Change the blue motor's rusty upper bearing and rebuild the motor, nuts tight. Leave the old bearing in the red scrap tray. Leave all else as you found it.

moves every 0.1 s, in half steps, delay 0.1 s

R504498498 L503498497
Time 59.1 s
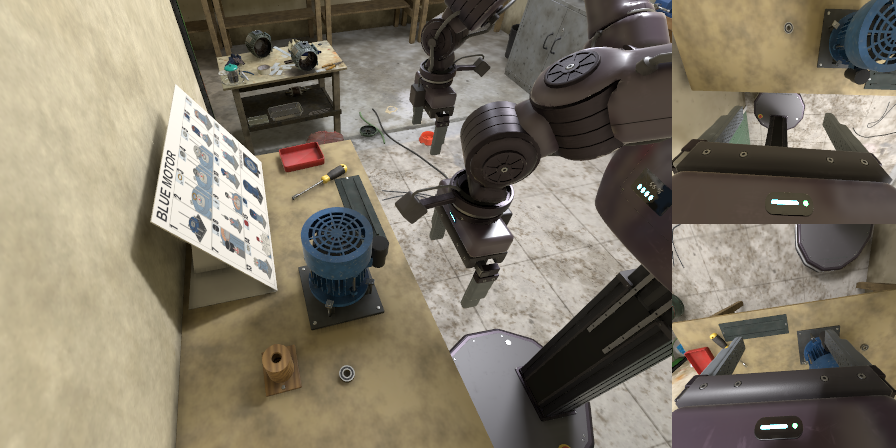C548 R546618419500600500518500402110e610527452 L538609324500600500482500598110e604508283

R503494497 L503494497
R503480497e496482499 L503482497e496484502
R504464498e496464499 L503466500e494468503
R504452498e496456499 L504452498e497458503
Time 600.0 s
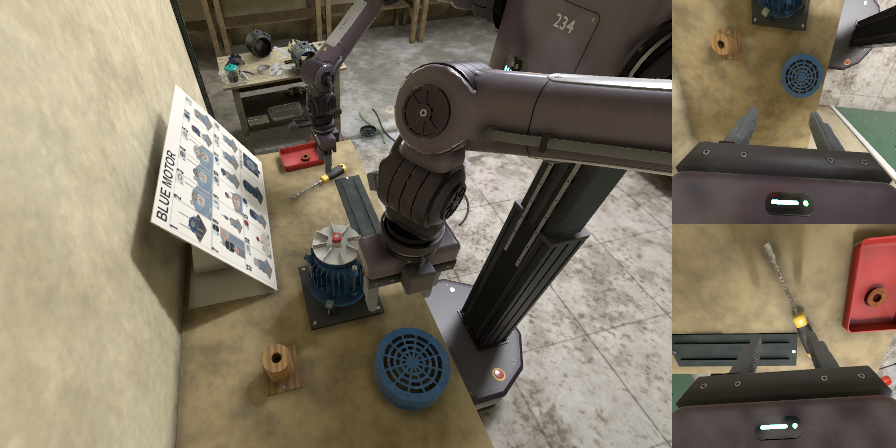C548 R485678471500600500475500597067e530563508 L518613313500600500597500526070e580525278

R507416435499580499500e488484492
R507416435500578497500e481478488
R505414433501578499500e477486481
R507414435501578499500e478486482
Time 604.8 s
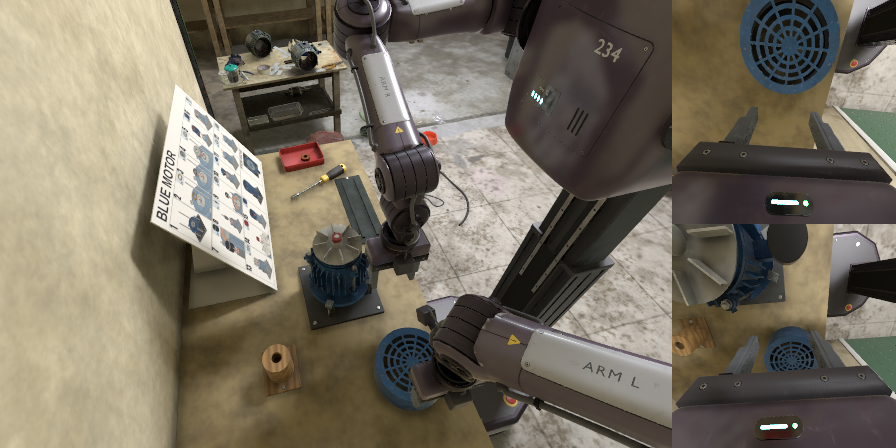C548 R524661349500600501597500525070e509557414 L539672297500600500597500526070e580558253

R519554468
R512532481
hold
R501502501
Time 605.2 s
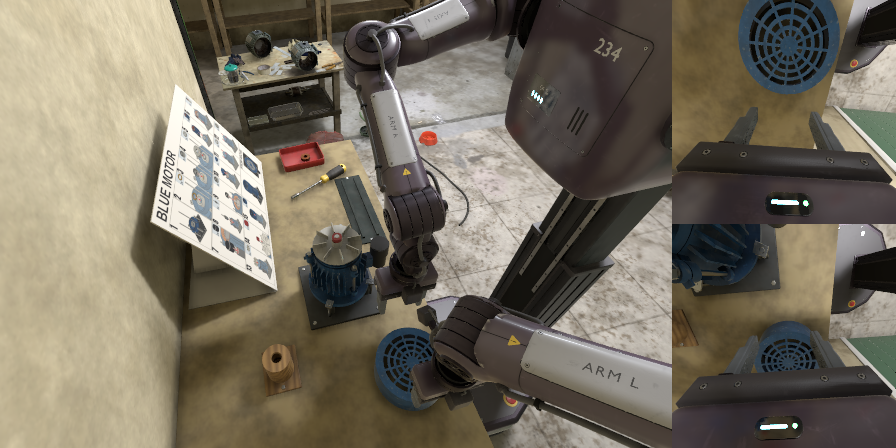C548 R528672342500600500597500525070e513566405 L540672297500600500597500526070e580558253

hold
hold
hold
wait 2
R502498504
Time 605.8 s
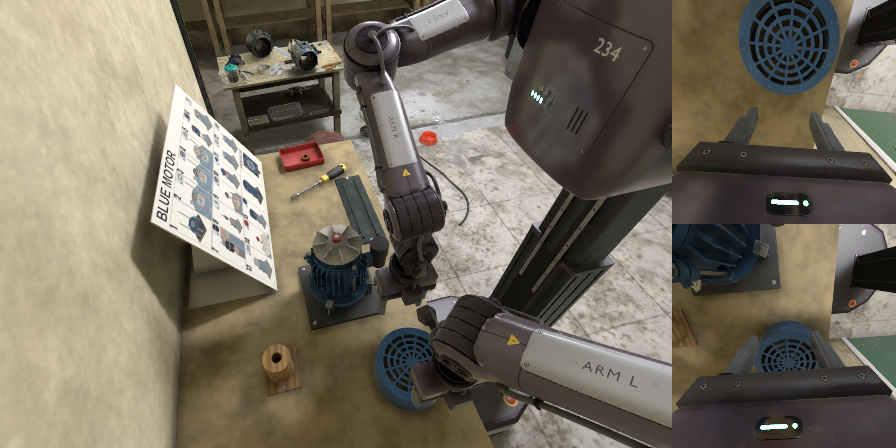C548 R528672342499600500597500525070e513567405 L540672297500600500597500526070e580558253

hold
hold
hold
R501510501 L500510503
R503522500 L501524501
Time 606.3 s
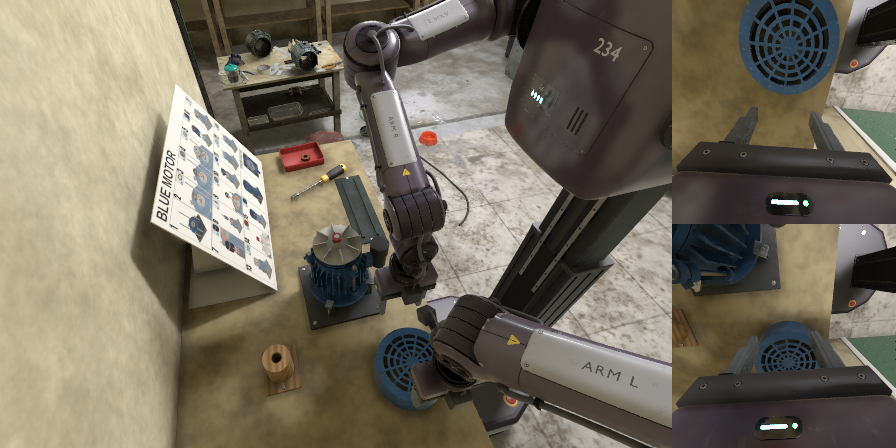C548 R528672342499600500597500525070e513567405 L540672297500600500597500526070e580558253

R503544497 L501544501
R503562494 L503562500
R504576493e523542475 L501576501
R504580493 L503580503e488558519
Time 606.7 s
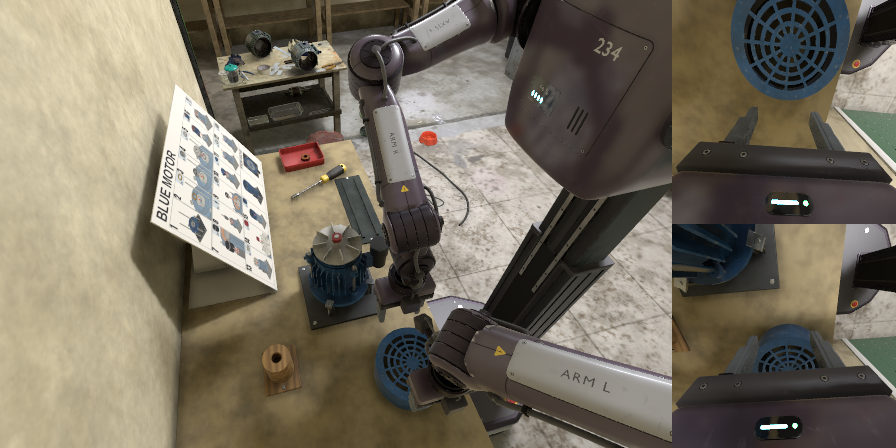C548 R528681341500600500597500525070e515572402 L540682297500600500597500526070e577563254

R503578497e529560486 L502578504e489556520
R503570500e532568498 L502570504
R504552496e531556496 L499550510
R504532490 L499530516
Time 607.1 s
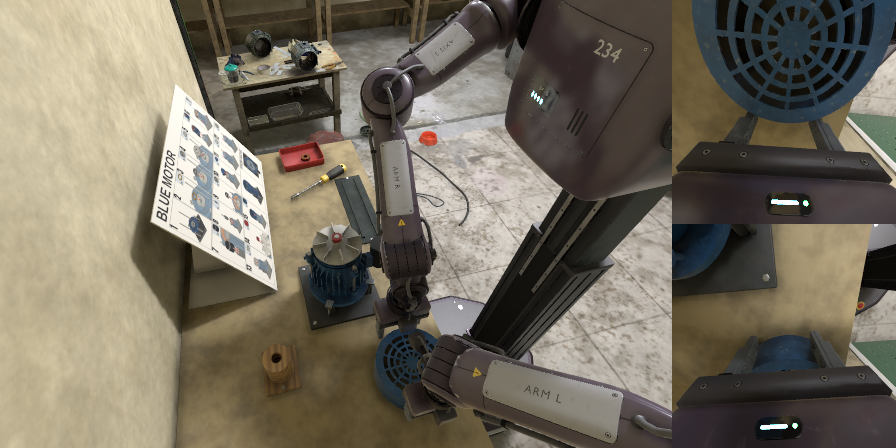C548 R529699339500600500597500525070e522585399 L539699297500600500597499526070e573574259

R507514484 L498514520
R509502481 L496502521
R508498483 L496500521
hold
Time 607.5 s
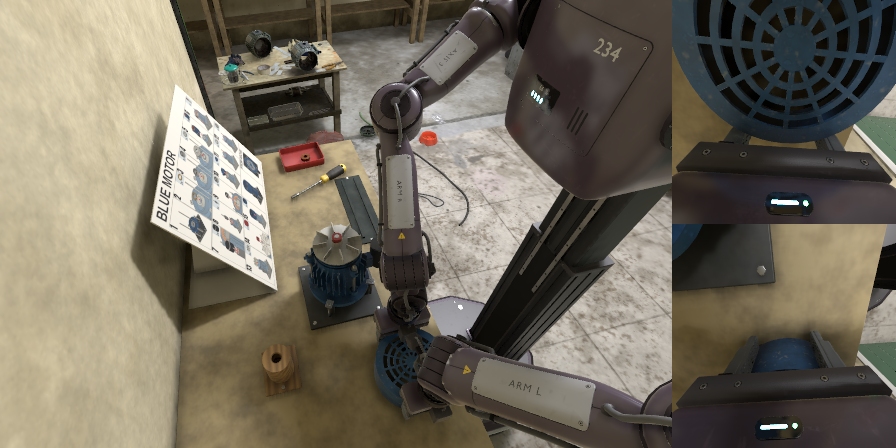C548 R529703338499600501597500525070e525589397 L539703299500600500597500526070e571578262

hold
R505486483 L496488521
R505474483 L496476521
R507456484 L496458521
